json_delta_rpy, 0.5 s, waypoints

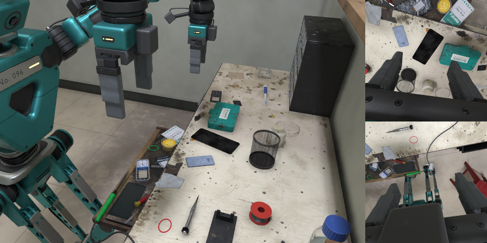R 492 -149 396, 0 0 -100, 0 -100 0, 94. L 496 272 290, -1 -1 -100, -7 100 -1, 75. Camera 700 -532 627, -25 80 -55, 95 31 2

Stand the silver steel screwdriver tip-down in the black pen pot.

{"right": {"position": {"x": 0.2, "y": -0.3, "z": -0.3}}, "left": {"position": {"x": 33.5, "y": -144.2, "z": -59.1}, "rotation": {"roll": -4.5, "pitch": 7.3, "yaw": 31.3}, "grip": 0.41}}
